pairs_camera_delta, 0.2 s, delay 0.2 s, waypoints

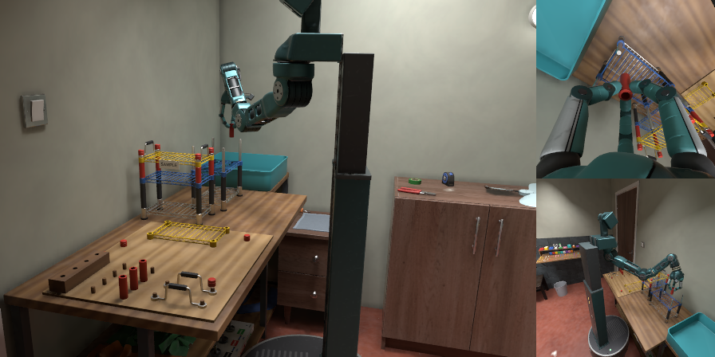R -159 -237 2028, -2 97 23, -12 23 -97, 15, tips 0 -16 152, 13 7 152, -14 8 152. Base. Camera 603, 2 -97 -24

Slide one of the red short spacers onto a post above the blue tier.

position x=+20 y=-3 z=+25 rotation rx=+0.6 ry=+2.9 rz=+0.7 grip=-14 thumb thumb_x=+0 thumb_y=+10 thumb_z=-5 index index_x=-14 index_y=-8 index_z=-8 middle middle_x=+13 middle_y=-7 middle_z=-7
